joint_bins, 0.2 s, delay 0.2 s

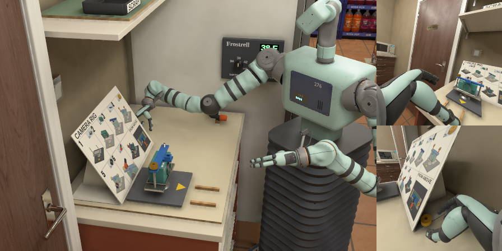R joints 51 25 85 62 58 -125 11, 508 -525 57, 17 66 -73, 97 -25 0, 26, tips 12 13 104, 12 66 105, 5 37 62. L joints 12 31 -16 135 45 -55 84, 434 87 183, 26 -86 -45, -95 -16 -25, 81, tips 13 10 103, 18 -89 104, 3 -89 105. Torso joints 281. Base. Camera 1340 871 952, -54 -70 -48, -79 61 -1

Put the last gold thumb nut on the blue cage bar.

127 125 126 129 126 132 126 81 128 128 128 128 128 128 128 128 128 128 128 128 128 128 128 128 255 128 128 128 128 128 128 128 128 128 128 128 128 128
